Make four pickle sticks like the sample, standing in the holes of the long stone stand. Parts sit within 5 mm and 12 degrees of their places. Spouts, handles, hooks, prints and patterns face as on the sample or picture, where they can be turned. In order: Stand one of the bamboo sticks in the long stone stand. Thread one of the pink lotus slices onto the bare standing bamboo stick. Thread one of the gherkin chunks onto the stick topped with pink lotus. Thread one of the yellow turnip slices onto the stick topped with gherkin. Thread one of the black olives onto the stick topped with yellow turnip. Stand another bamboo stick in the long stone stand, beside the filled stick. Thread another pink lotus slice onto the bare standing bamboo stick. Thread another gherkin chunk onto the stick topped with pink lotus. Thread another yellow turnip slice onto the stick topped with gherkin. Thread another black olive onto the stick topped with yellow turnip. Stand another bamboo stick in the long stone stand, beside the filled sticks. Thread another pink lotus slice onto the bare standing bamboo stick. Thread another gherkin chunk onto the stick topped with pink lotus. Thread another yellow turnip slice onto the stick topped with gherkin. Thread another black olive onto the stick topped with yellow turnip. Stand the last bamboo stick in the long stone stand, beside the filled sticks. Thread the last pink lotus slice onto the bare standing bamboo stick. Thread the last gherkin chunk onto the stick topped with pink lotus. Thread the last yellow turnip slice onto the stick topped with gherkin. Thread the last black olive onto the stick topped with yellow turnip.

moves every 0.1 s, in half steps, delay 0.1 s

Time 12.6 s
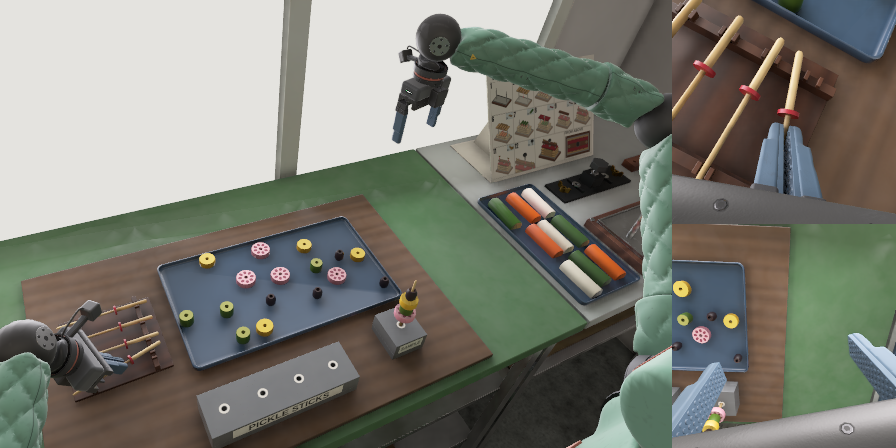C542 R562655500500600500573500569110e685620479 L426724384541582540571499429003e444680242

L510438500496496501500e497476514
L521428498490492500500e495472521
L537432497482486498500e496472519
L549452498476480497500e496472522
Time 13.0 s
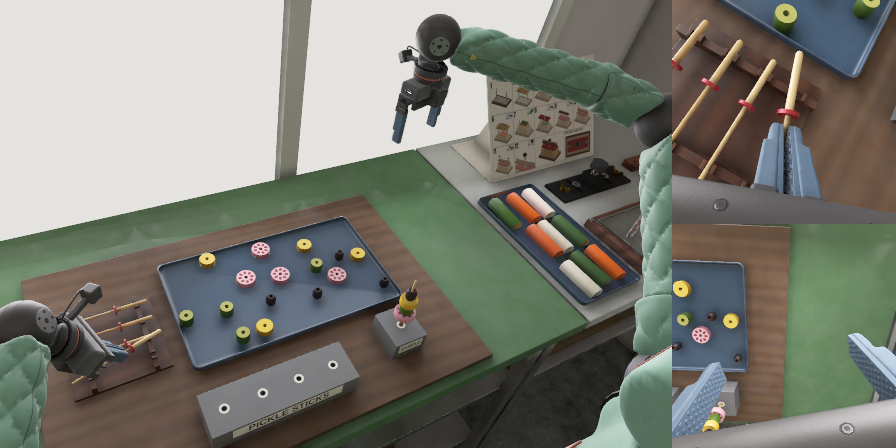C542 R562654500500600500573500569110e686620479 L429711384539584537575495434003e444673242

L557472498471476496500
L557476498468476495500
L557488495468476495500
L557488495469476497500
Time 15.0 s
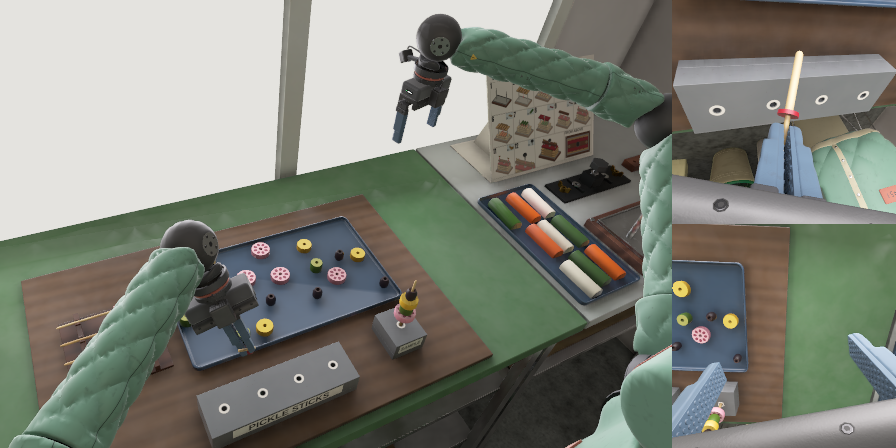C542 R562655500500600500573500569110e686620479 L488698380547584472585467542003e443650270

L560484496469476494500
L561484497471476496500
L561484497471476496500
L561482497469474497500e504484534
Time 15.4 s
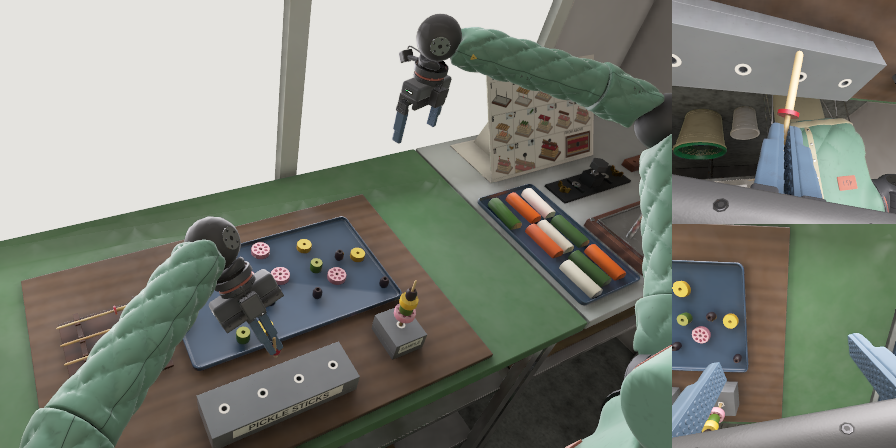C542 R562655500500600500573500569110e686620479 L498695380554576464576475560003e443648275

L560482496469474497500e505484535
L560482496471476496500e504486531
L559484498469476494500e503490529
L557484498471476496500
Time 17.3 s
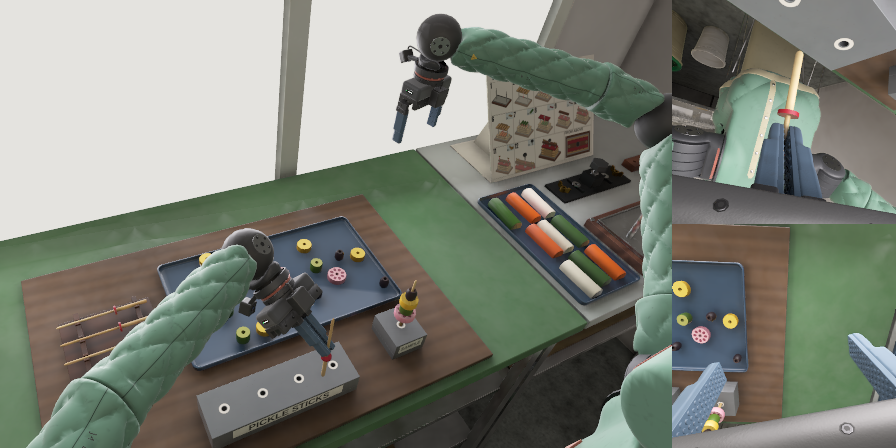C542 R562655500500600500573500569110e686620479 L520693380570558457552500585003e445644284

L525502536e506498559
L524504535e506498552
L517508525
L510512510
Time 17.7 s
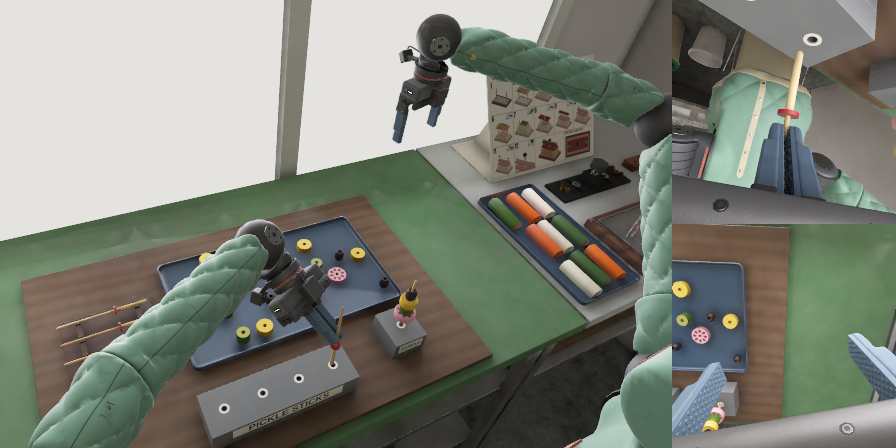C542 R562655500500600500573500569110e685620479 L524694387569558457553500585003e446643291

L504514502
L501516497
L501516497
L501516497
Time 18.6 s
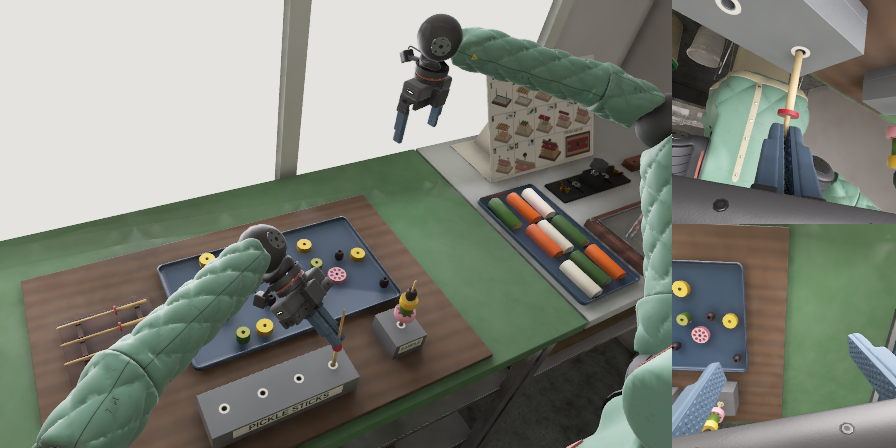C542 R562655500500600500573500569110e685620479 L525698388570557456553500585003e445645294

L501496497
L501494494
L501492494
L501496494
L502500496
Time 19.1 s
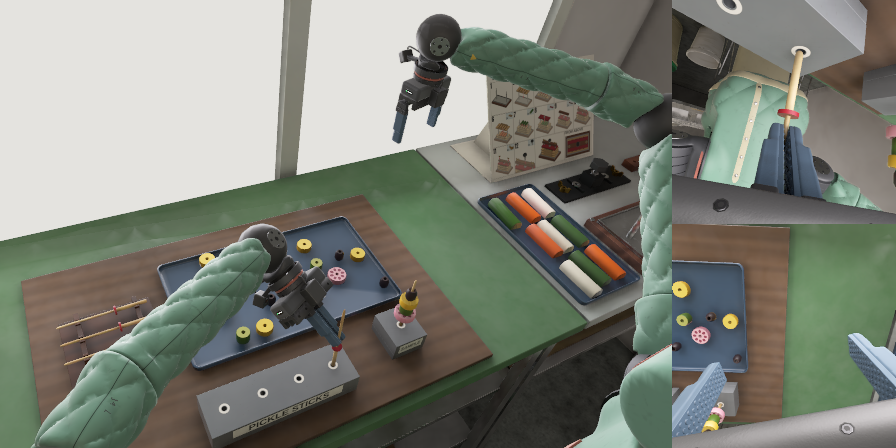C542 R562655500500600500573500569110e685620479 L525698388570558457553500585003e445645293

L501506497
L501508497
L501508497
hold
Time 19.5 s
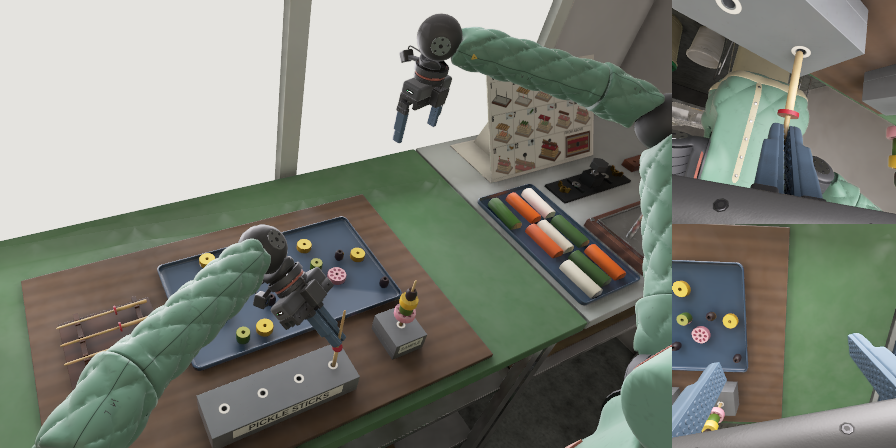C542 R562655500500600500573500569110e686620479 L525698388570557457553500585003e445645294

hold
L499502496e502498511
L501496497
L499494498
L497492499
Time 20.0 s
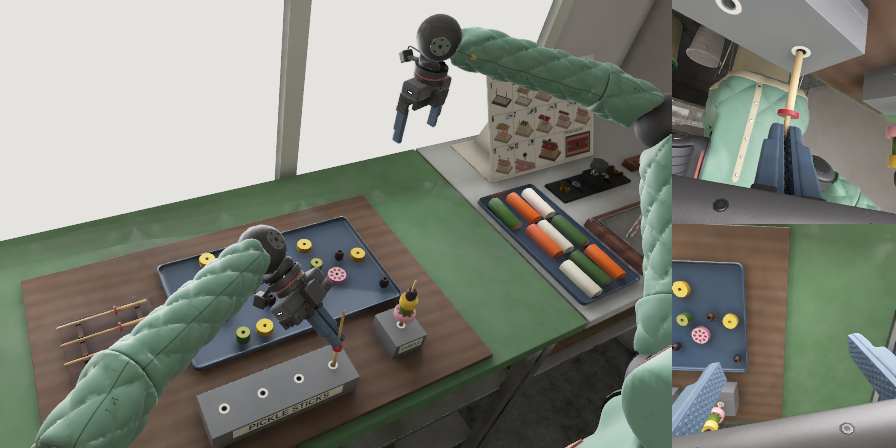C542 R562655500500600500573500569110e685620479 L525698388570557457553500585003e446644294

L497496499
L499502498
L501508497
L501508497
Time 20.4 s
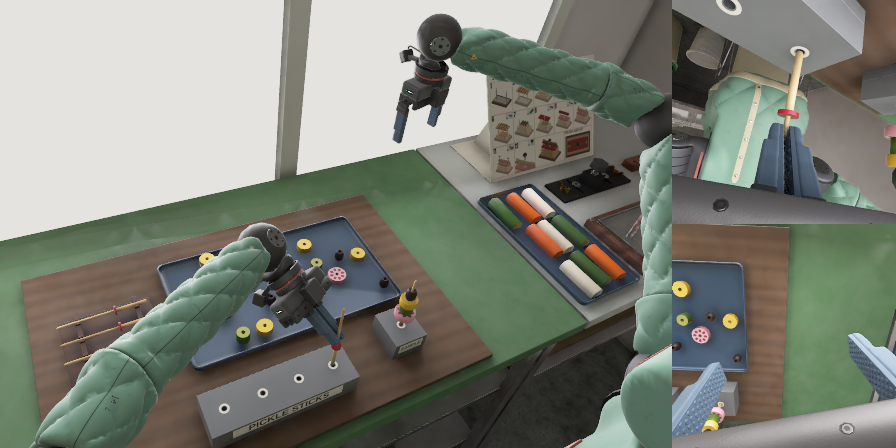C542 R562655500500600500573500569110e686620479 L525698388570558457553500585003e446645294

L501506497
hold
hold
hold
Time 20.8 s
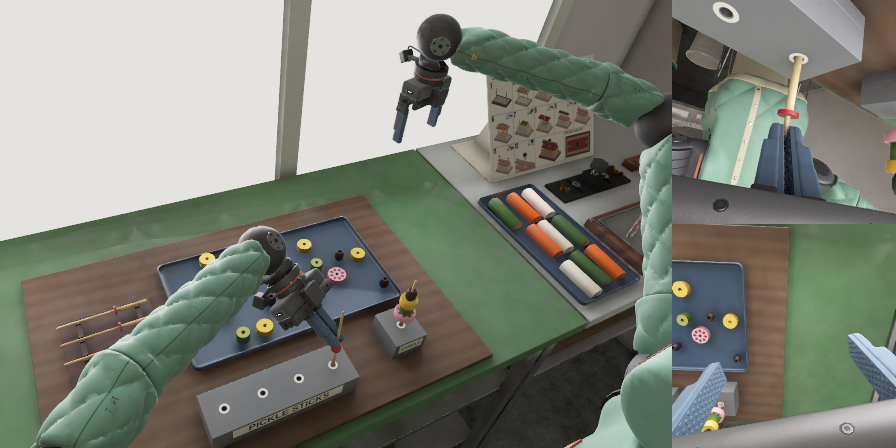C542 R562655500500600500573500569110e686620479 L525700388570557457553500585003e445645294

L501506497
L501514497
L499520496
L499522496
L501522497
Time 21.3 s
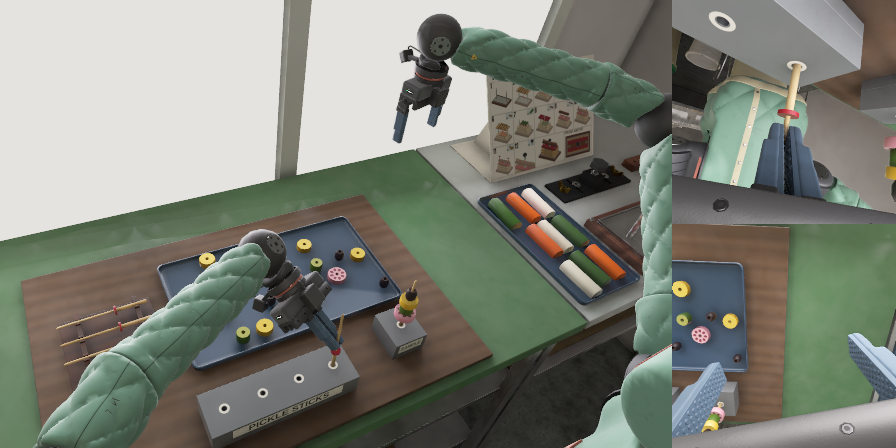C542 R562655500500600500573500569110e686620479 L525703388570557457553500585003e445647295

L501516497501500502517
L501508497
hold
hold
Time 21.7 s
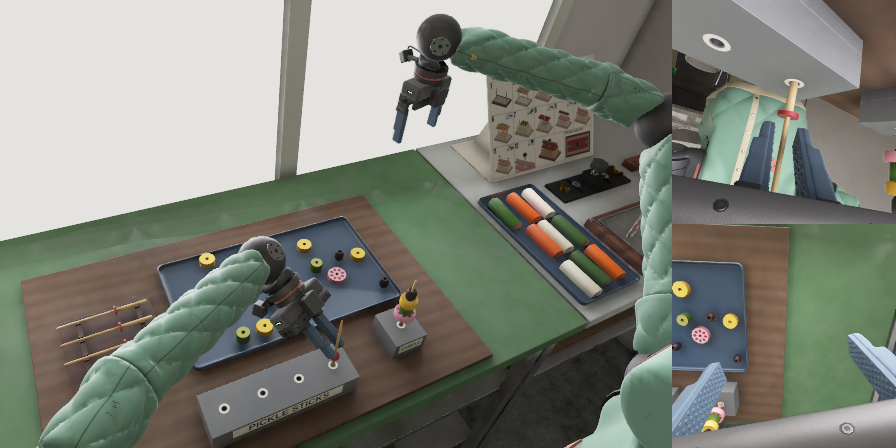C542 R562655500500600500573500569110e686620479 L525706388569558457553500585020e445649295

L499498498500500500505
hold
hold
hold
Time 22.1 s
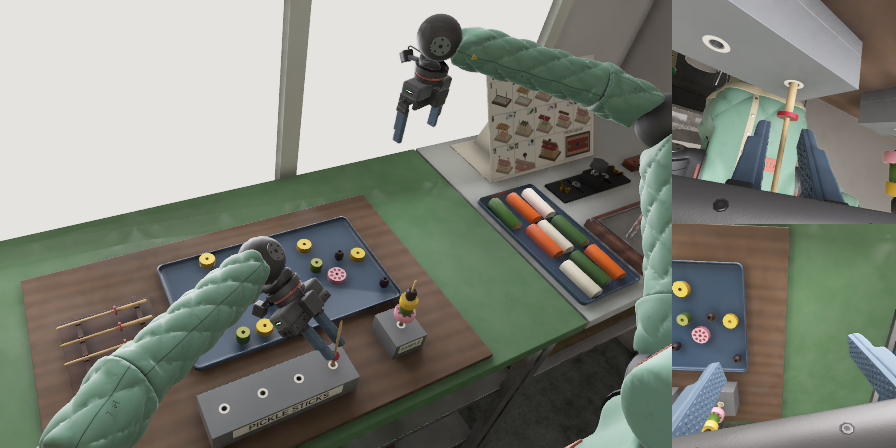C542 R562655500500600500573500569110e686620479 L524706389569558457553500585025e445649295

hold
hold
hold
hold
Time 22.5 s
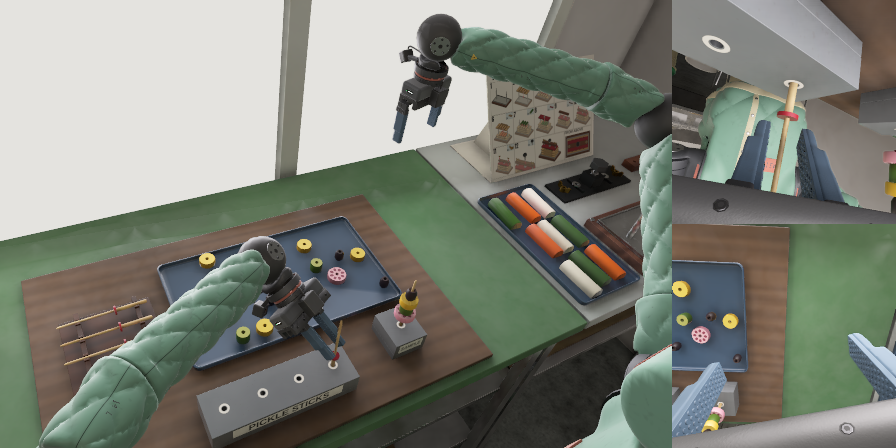C542 R562655500500600500573500569110e686620479 L524706389569558457553500585025e445649295

hold
L486490505e503500515
L471482515e504496517
L455476533e505496525
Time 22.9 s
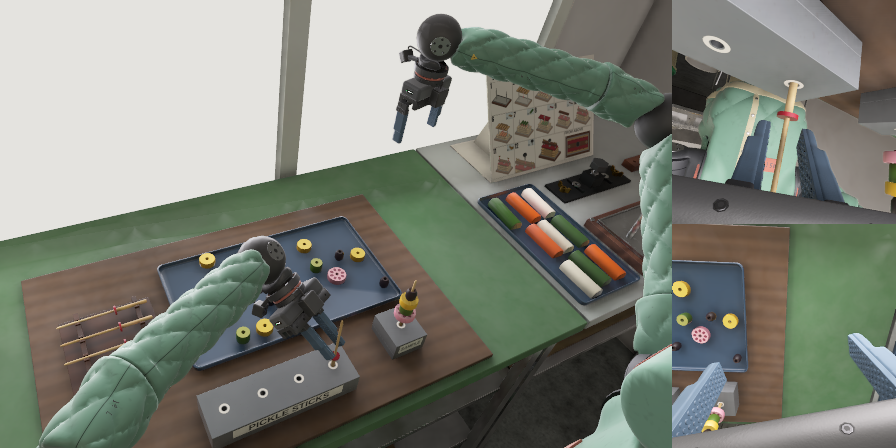C542 R562655500500600500573500569110e686620479 L523705390569558457553500585025e445647295

L451476552502496503531e507498539
L473490578505490511500e514490563
L504508599508484519500e521488585
L526520613508482523500e528484599
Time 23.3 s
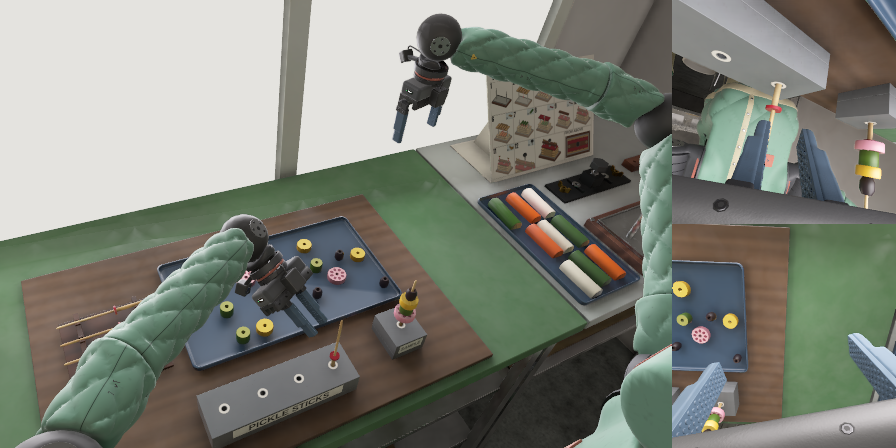C542 R562655500500600500573500569110e686620479 L515702400569561460550501587029e446646301

L532522616510480525500e533484599
L532522616511480524500e537480598
L530522612511480524500e539486597
L527522612511480524500e543486596
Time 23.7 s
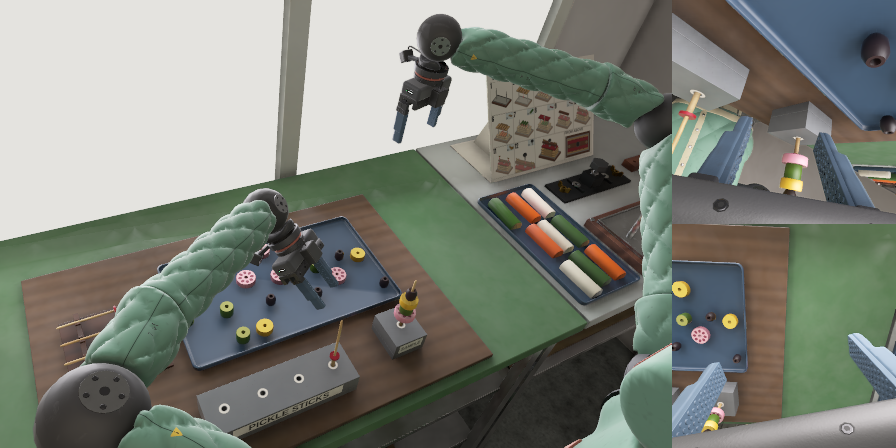C542 R562655501500600500573500569110e686620479 L521707424562573473538502593056e453640319

L528524609511480524500e548486596
L526528599509482520500e545494588
L522530579507484517500e539502575
L514534549505490511500e526510553
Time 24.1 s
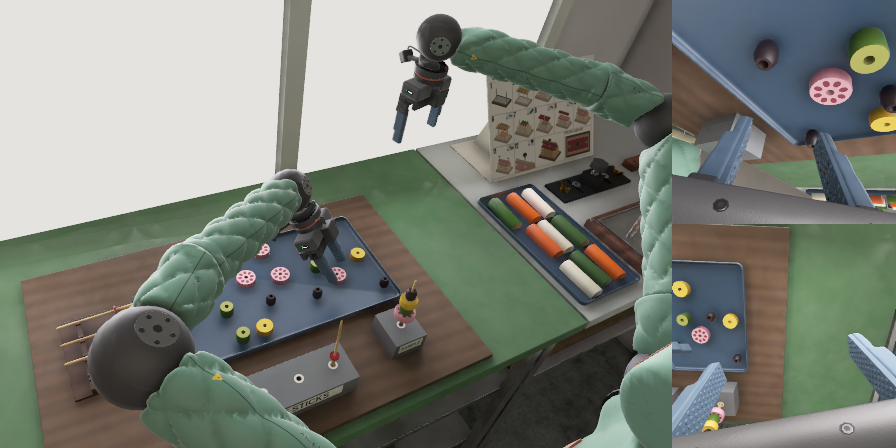C542 R562655500500600500573500569110e685620479 L527713448552584486524501597056e463636338

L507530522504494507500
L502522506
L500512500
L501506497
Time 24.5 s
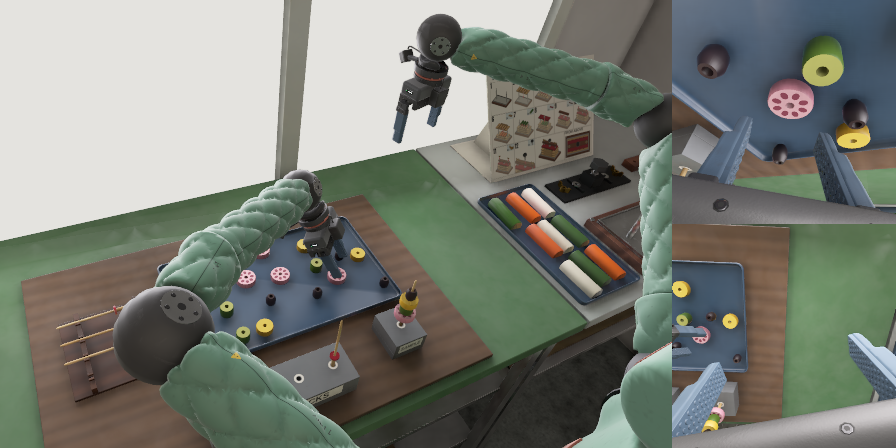C542 R562655500500600500573500569110e685620479 L528719453549587490520500598056e465637342

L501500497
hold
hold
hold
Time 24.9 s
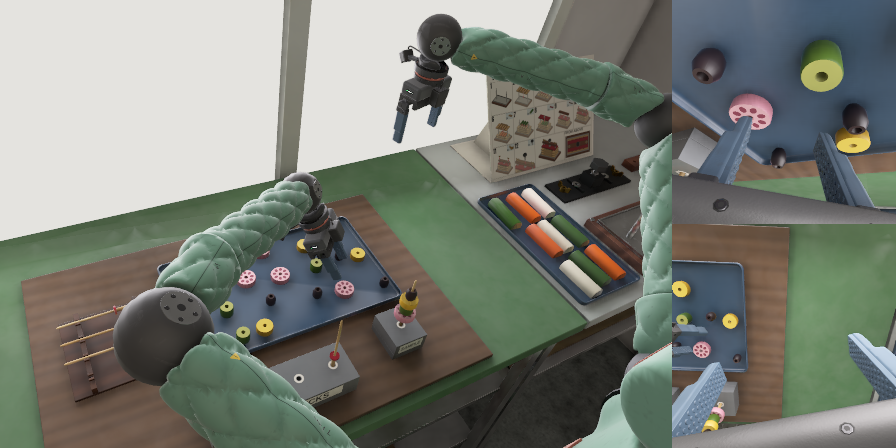C542 R562655500500600500573500569110e686620479 L528720453549587490520500598056e465637342

hold
hold
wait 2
L506496484500498500500
L513496469500496500500
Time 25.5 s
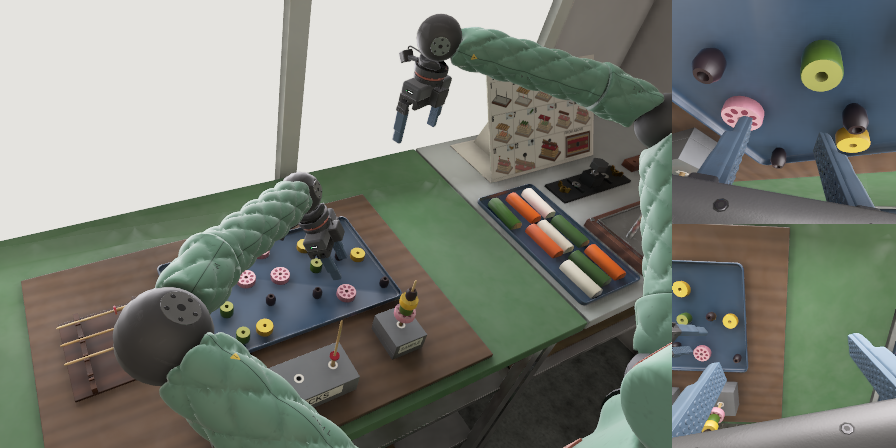C542 R562655500500600500573500569110e685620479 L528720453549587490520500598056e465637342

L517496454500494500500
L520496450500492500500e489494476
L519496456500492500500e492494481
L515496468e495498489
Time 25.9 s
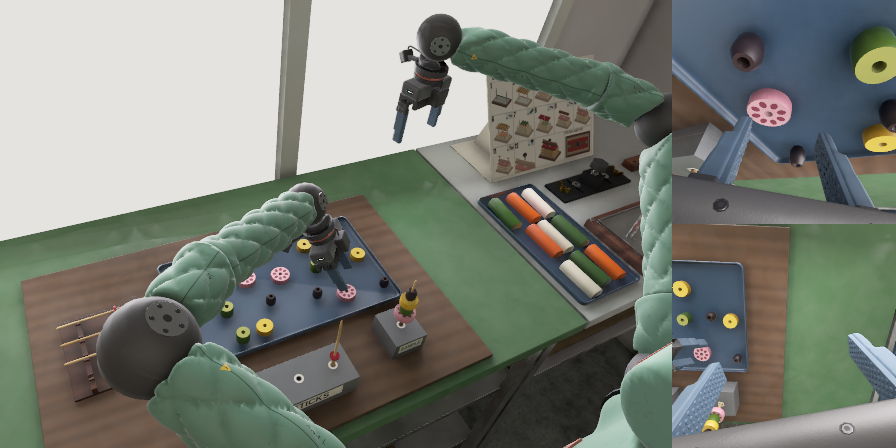C542 R562655500500600500573500569110e685620479 L532719445549587492516500599056e462635336

L508498480500498500500
L505498489
L503498493
hold
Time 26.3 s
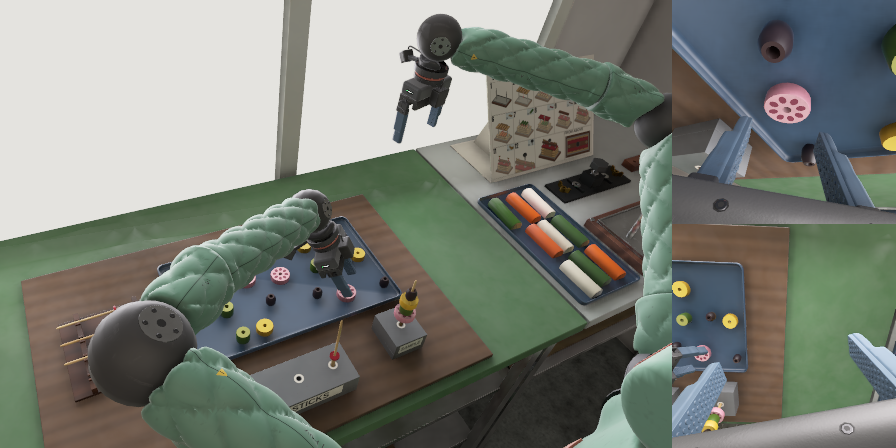C542 R562655500500600500573500569110e685620479 L534720441549587493514500599056e462633333

L499496496
hold
L501498497
L501508497
L499518496500500500494
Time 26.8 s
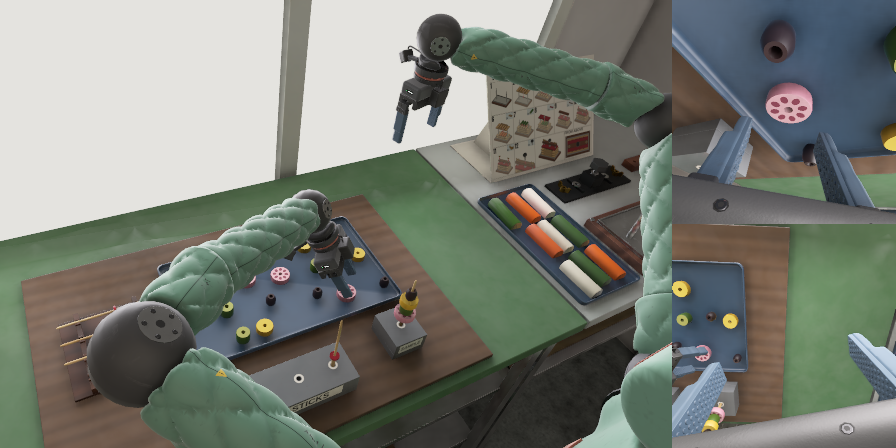C542 R562655500500600500573500569110e685620479 L534720441549587493514500599056e461633333

L499524496
L499524496
L501520497502500499494
L501516497
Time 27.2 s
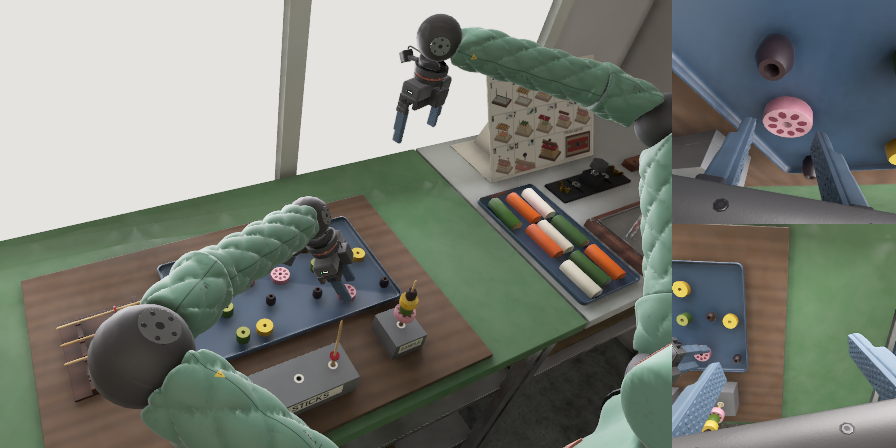C542 R562655500500600500573500569110e685620479 L534725441549587493514500599045e461636333

L501508497500500500494
hold
L501500497500500500494
hold
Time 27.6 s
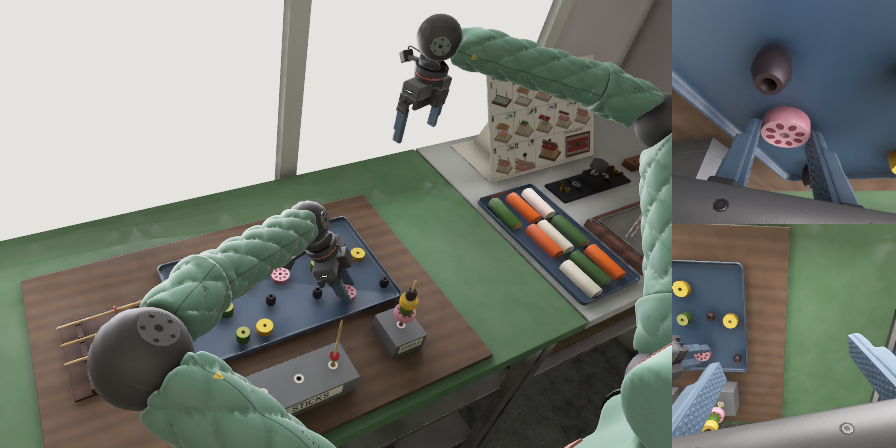C542 R562655500500600500573500569110e685620479 L534726441550586493514500599040e460637334

L501500497501500502496
hold
hold
L501484497e505502511
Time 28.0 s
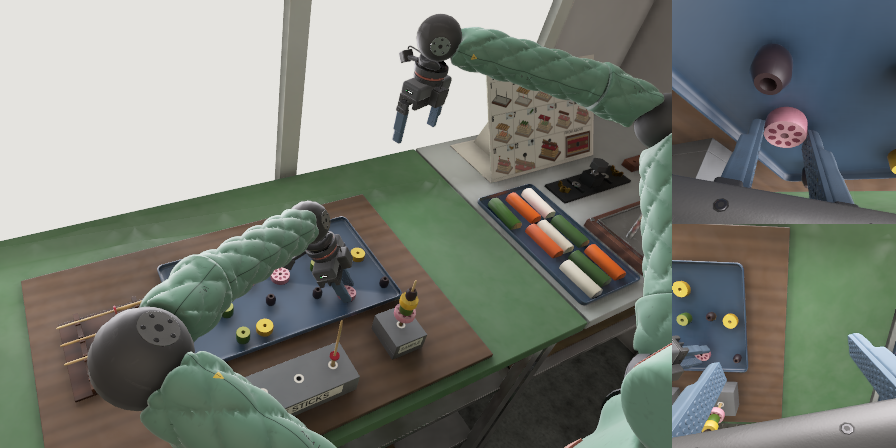C542 R562655500500600500573500569110e685620479 L534726441549587493514500599035e460637334

L501466497e506490506
L499442496e506480498
L498424489500498500500e504476488
L491410472e499470470
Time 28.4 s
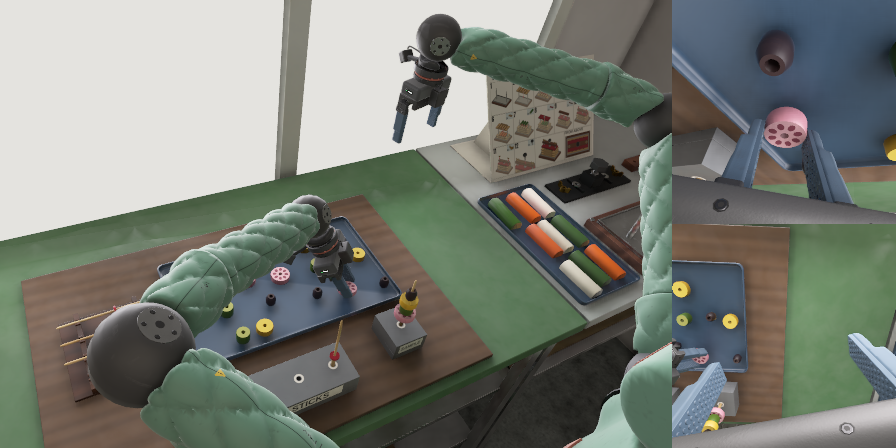C542 R562655500500600500573500569110e686620479 L534719441549587493514500599034e461631331

L483410454500496500500e491470451
L474416433e483470429
L468432418499494498500e478478418
L467442411499494498500e478484411
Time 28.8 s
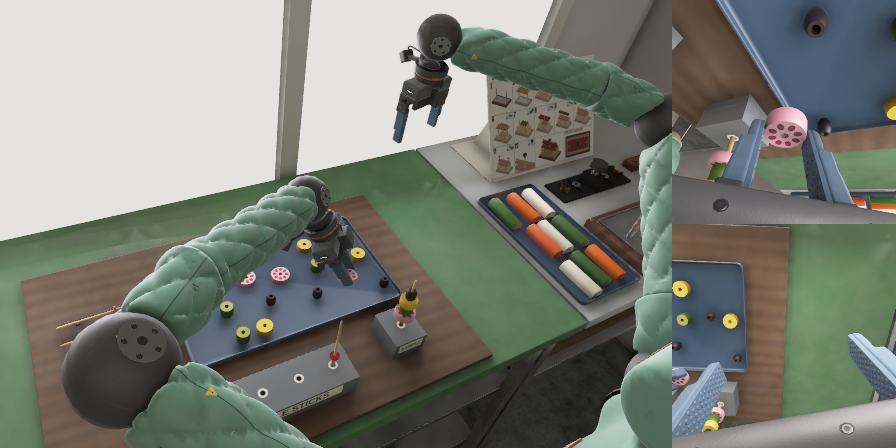C542 R562655500500600500573500569110e685620479 L530704433549587494512500599034e459625320

L466444410500494500500e480486407
L466444410500494500500e483490407
L466442410500494500500e487492405
L467444411500494500500e489496409
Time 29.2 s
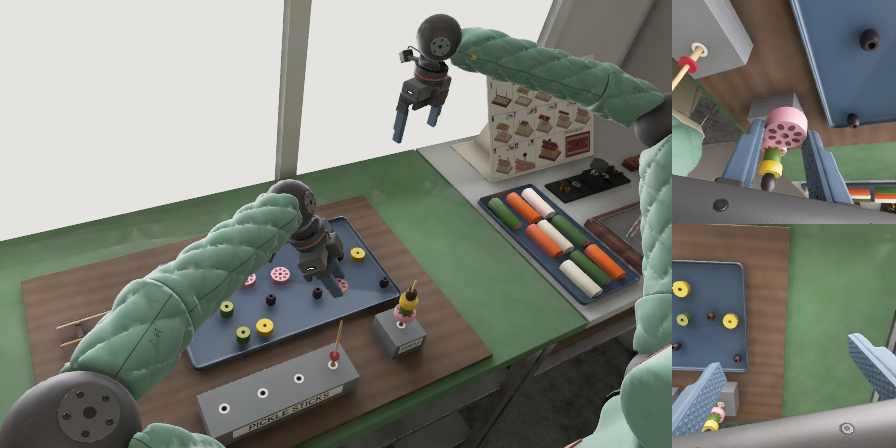C542 R562655500500600500573500569110e686620479 L522691413550587497506499600034e455619293

L467446411500494500500e492502409
L469450419499494498500e494504417
L475458430497496499500
L481466447498496501500
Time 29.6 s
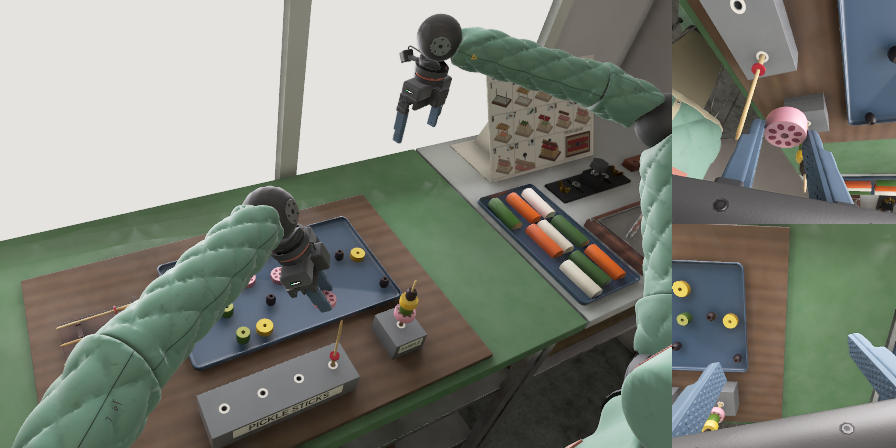C542 R562655500500600500573500569110e686620479 L516681396550586500502499600034e454619273

L487474463
L492484477
L494488485
L499494491
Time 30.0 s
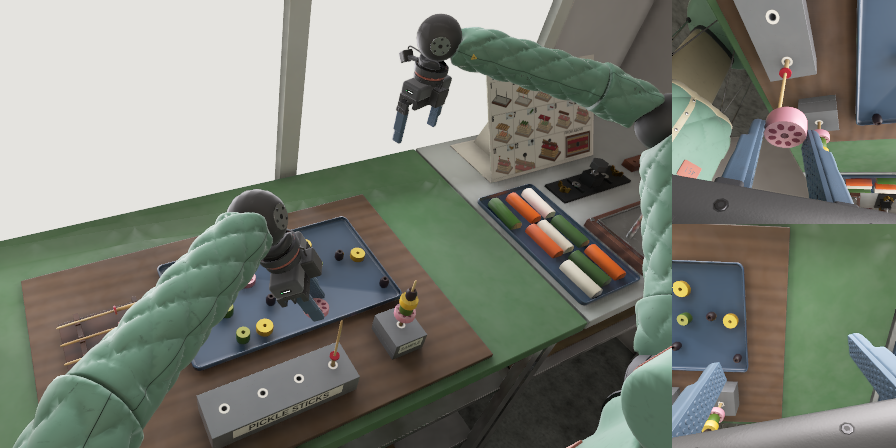C542 R562655500500600500573500569110e685620479 L513676389550587500500500600034e454619267

hold
hold
L501498497
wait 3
L502498499
hold
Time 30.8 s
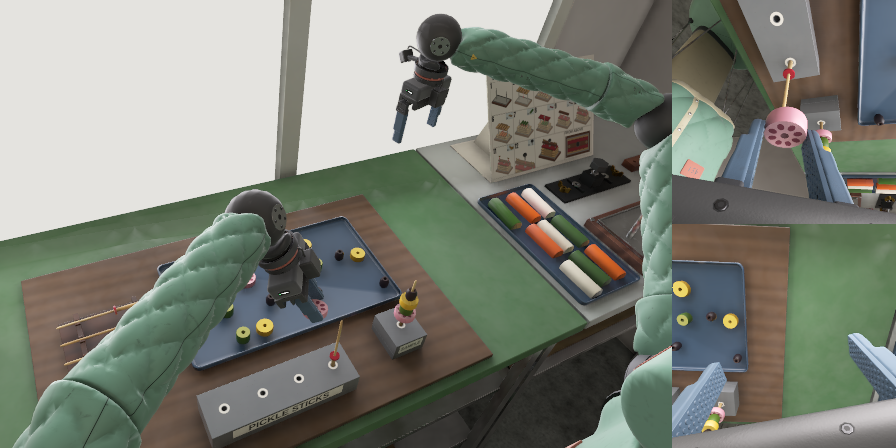C542 R562655500500600500573500569110e685620479 L513676389550587500500500600034e454619266

hold
hold
L517498496
L535500495
L551502497e504488524
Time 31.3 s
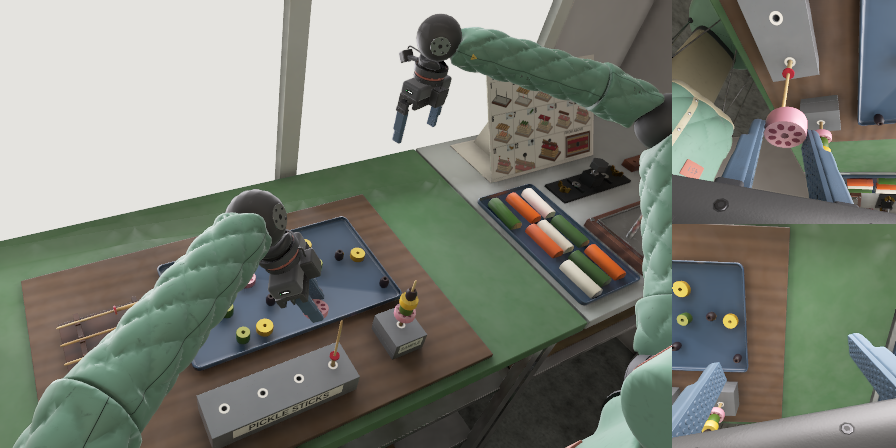C542 R562655500500600500573500569110e685620479 L515676389550587500500500600034e454619267

L552502499e504488527
L542506498e501494526
L528512498e497502521
L511518498e494508516
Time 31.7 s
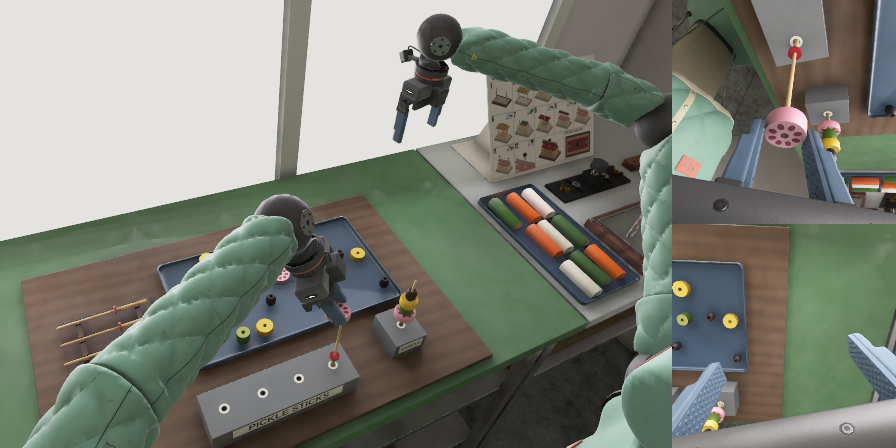C542 R562655500500600500573500569110e685620479 L524677389549587500501500600034e455616270

L502520496e493512514
L499520496e493512512
L502518496
L502510499
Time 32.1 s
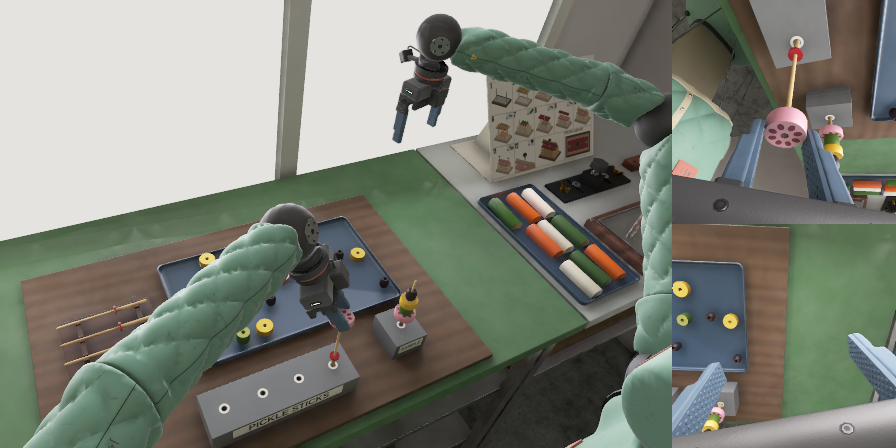C542 R562655500500600500573500569110e685620479 L525682389550587500500500600034e454617271

hold
L501500497
hold
L499498496500500500518
hold
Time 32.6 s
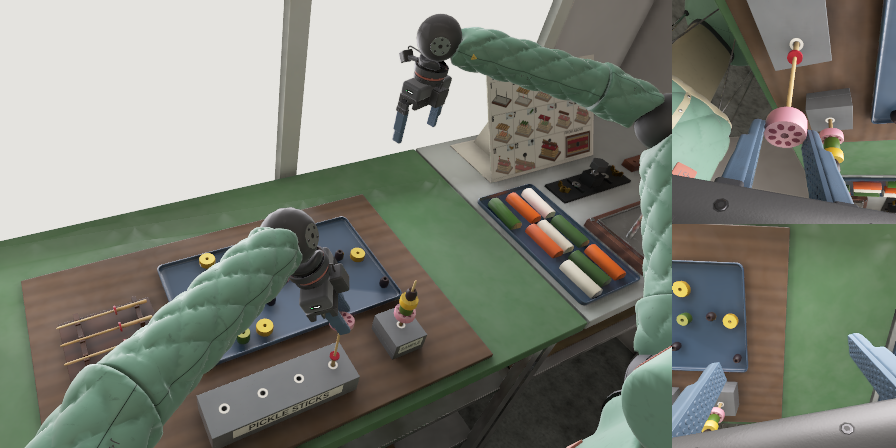C542 R562655500500600500573500569110e685620479 L525683389550587500500500600034e454618271

hold
hold
hold
hold
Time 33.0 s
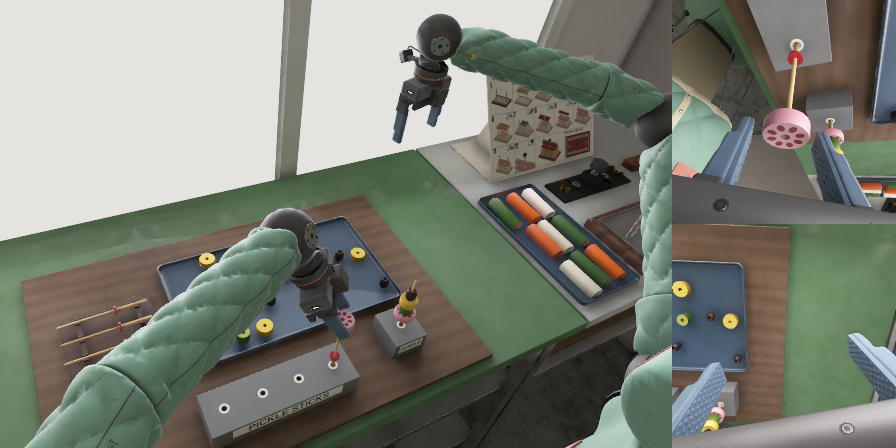C542 R562655500500600500573500569110e685620479 L525683389550587500500500600052e454618271

L499482498500500514500
L496468498500500529500
L499466498500500536500
L501476497500500536462
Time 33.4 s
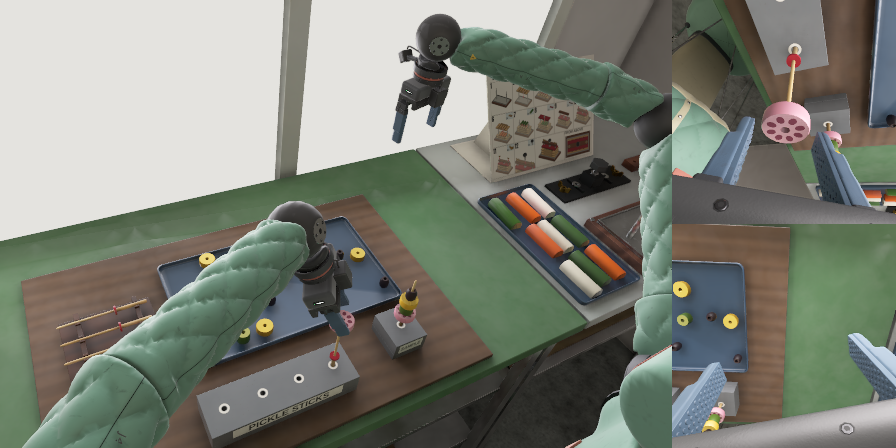C542 R562655500500600500573500569110e685620479 L524680389541591500500500600052e457612272

L501488497500500536500e540438526
L499496498500500536500
L496502498501500538500
L495506496502500535500
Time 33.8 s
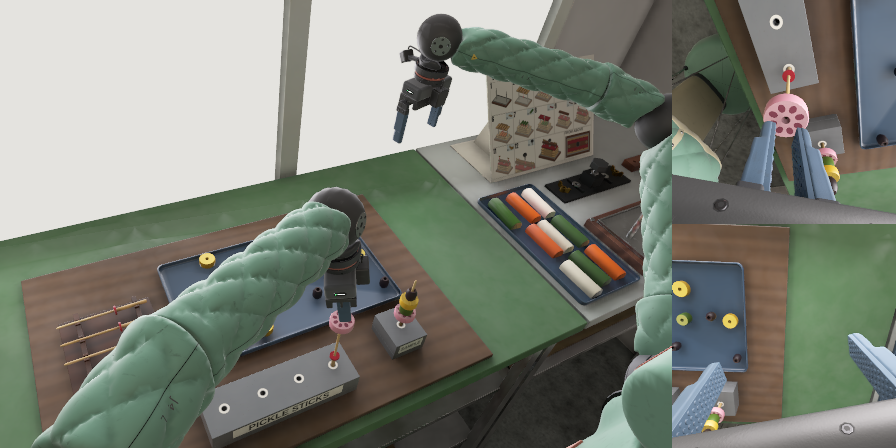C542 R562655500500600500573500569110e685620479 L525678389517599500500500600014e466599275

L497504495500500522500
hold
hold
hold
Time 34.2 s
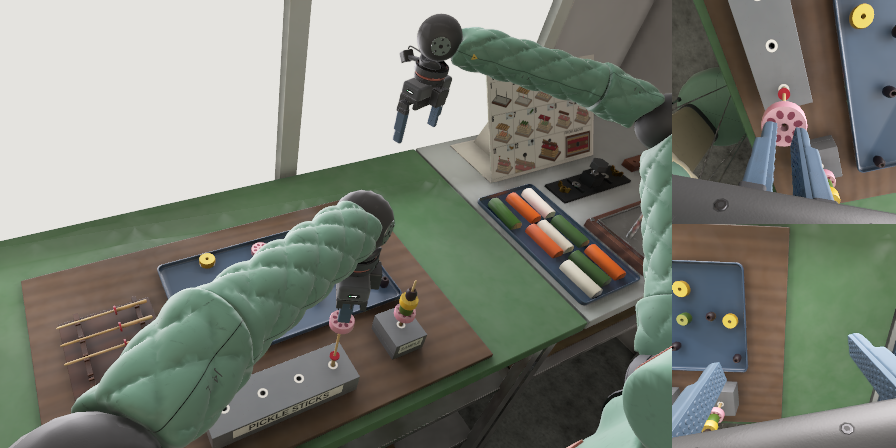C542 R562655500500600500573500569110e685620479 L524679389500600500500500600014e471592278

L501508497
L503516498
L503522498
L502526499
